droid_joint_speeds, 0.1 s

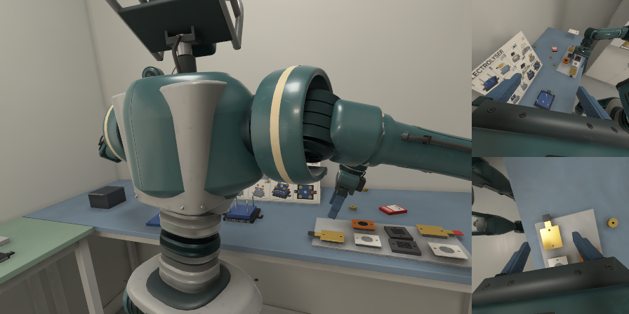R joints 57 60 -66 118 -91 79 -49, 373 -183 110, -7 35 -93, 98 21 0, 84. L joints 35 69 18 133 -65 85 -5, 331 230 428, 48 -67 -56, -85 -51 -12, 110. Torso joints 486. Base. Camera -317 -357 419, 79 58 -20, 58 -81 -8

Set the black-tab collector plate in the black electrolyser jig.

[-0.16, -0.04, -0.09, -0.11, -0.16, -0.17, -0.10, 0.24, 0.00, 0.00, 0.00, 0.00, 0.00, 0.00, 0.00, 0.00, 0.000, 0.000, 0.000, 0.00]
